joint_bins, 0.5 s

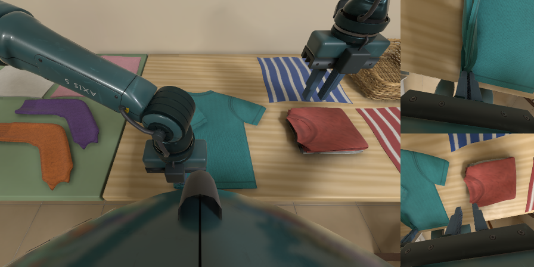R joints 112 56 -101 110 -76 93 -127, 421 -248 160, -1 0 -100, 0 -100 0, 23. L joints 106 19 -114 128 -89 68 -74, 288 46 26, 1 2 -100, 1 -100 -2, 3. Torso joints 303. Base. Head 0 52. Camera 105 0 424, 62 0 -79, 0 -100 0

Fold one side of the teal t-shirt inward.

128 128 128 128 128 128 128 54 128 129 127 129 127 128 128 11 128 128 128 128 128 128
